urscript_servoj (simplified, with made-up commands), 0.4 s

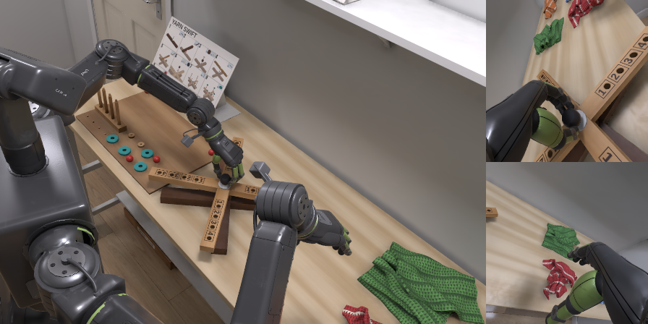R joints 87 66 -51 112 -104 97 -140, 459 -317 366, 0 0 -100, 100 0 0, 96, tips 15 -12 123, 21 106 124, 4 106 125, -13 107 122, -28 104 102. L joints 95 46 -112 98 94 -35 -6, 515 142 117, 1 2 -100, -58 81 1, 27, tips 15 -26 124, 25 -68 125, 6 -67 125, -10 -43 57, -22 -41 52. Torso joints 432. Base. Camera 74 -659 1023, 39 63 -67, 89 -45 9
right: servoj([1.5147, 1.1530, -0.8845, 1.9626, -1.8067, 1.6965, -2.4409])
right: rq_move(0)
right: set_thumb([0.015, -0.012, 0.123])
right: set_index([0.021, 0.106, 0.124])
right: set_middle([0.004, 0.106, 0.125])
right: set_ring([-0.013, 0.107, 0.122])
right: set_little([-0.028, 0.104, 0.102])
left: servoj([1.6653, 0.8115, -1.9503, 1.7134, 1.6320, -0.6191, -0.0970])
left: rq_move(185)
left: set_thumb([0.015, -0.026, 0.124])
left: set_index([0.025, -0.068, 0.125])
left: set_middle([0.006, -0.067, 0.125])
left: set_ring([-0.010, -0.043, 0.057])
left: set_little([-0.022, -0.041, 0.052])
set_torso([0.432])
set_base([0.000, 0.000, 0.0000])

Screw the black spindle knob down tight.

right: servoj([1.5257, 1.1449, -0.8819, 1.9527, -1.8036, 1.7085, -2.4445])
left: servoj([1.4175, 0.7258, -1.5695, 1.3988, 2.0299, -1.0809, -1.0703])
left: rq_move(224)
left: set_thumb([0.013, -0.031, 0.123])
left: set_index([0.024, -0.063, 0.125])
left: set_middle([0.006, -0.064, 0.124])
left: set_ring([-0.010, -0.043, 0.056])
left: set_little([-0.022, -0.041, 0.051])
set_torso([0.428])
